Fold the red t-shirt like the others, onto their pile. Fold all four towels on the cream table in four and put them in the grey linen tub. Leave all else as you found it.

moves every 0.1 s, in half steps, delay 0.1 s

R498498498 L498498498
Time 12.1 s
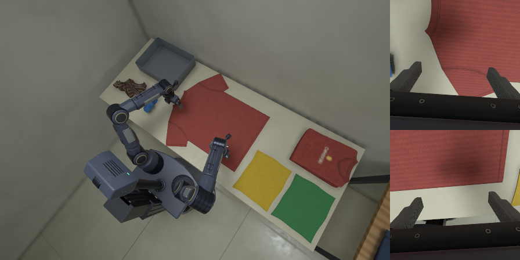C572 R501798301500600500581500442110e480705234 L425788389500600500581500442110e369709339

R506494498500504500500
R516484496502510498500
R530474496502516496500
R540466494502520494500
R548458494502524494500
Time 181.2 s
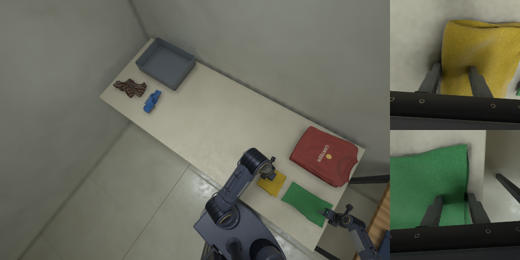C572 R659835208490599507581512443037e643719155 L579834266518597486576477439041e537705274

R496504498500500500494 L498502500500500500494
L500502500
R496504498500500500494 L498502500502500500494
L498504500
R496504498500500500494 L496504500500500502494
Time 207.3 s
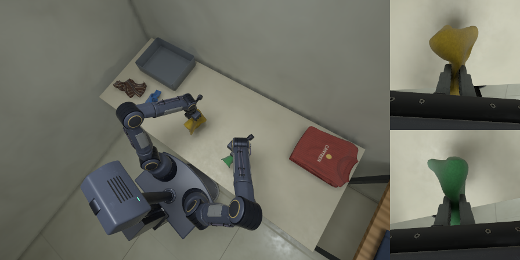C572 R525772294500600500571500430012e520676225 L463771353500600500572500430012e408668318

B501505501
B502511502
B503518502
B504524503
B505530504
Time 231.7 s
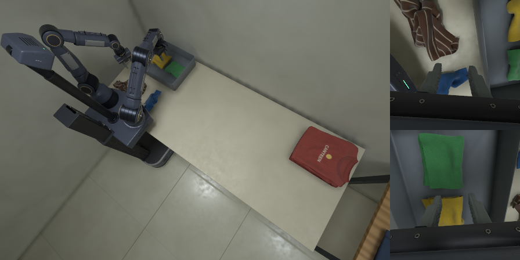C572 R401789492500600500444500417044e397699419 L341771465500600500581500558044e288664434

R500498498
hold
R500498496 L500498500500500500494
R500494490500496500500 L504498508502498500500
R502488482500492500500 L508500518502496500500
R504484474500490500500 L510502528500496500500
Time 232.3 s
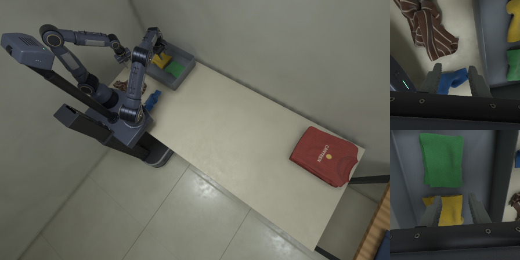C572 R400787491500600500444500417044e398698419 L342771466500600500581500558044e289664434

R504482468500486500500 L514502536500494500494
R502480462500484500500 L518502544500492500500
R502476454500480500500 L520506550500490500500
R502474450500478500500 L520508554502490500500
R502474448500476500500 L522512556502490500500
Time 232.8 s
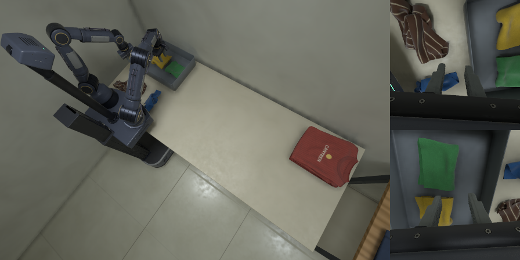C572 R401782483500600500456500410044e400691411 L346772477500600500577501564032e297666438

R500478448498476500500 L524514556500488498500
R496480452498476500500 L524516554500488498497
R492482454500476500500 L524516554502488500500
R490486454500474500500 L522518550502490500500
R488490454498472500500 L522520548502490500500
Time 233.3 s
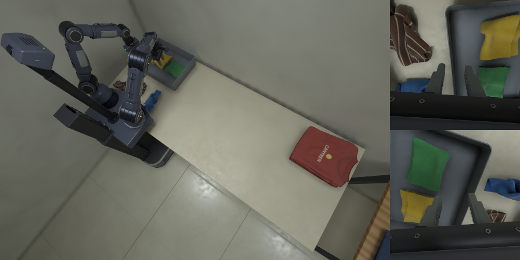C572 R401777470500600500477500403044e402683400 L353776492499600500570501571032e309672446

R486492454498468502500 L522522548502488498497
R484492456500466502500 L524522546500490498500
R482492456500466500500 L524524544500492500500
R482494454500466500500e510488468 L524528544502494500500
R482494454500466500500e510490468 L526532544502494498500
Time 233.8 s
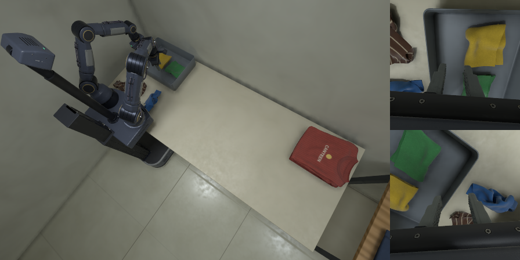C572 R397775459500600500507500400044e403678390 L359783505499600500563501577029e319680454

R482494456500466500500 L526538542500494498500
R480494458500466500500 L524542540500494500500
R480496462498466500500 L520542536
R480496462498466500500 L518546530502496500500
R480498464500466500500 L512548522502494498500
